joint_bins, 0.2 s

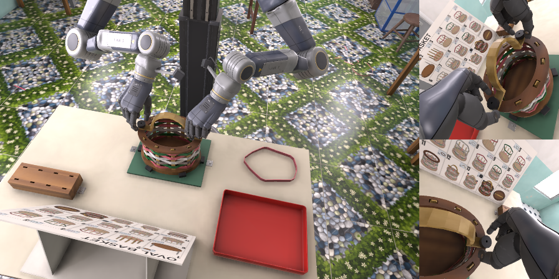R joints 36 37 -92 112 0 -103 80, 415 -88 153, 0 0 -100, 93 -36 0, 20, tips 15 22 125, 15 72 125, 6 43 74, -10 40 66, -21 39 60. L joints 63 44 -97 113 40 -65 7, 419 94 154, 0 0 -100, -75 66 0, 21, tips 15 -22 124, 15 -72 126, 6 -44 75, -10 -40 66, -22 -39 60. Torso joints 660. Base. Camera 977 170 813, -63 -5 -77, -16 98 7

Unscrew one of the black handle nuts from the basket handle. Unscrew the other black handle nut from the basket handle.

128 128 128 127 128 129 128 54 128 128 128 128 128 128 128 128 128 128 128 128 128 128 128 129 128 127 128 129 129 127 55 128 128 128 128 128 128 128 128 128 128 128 128 128 128 128 128 128 128 128
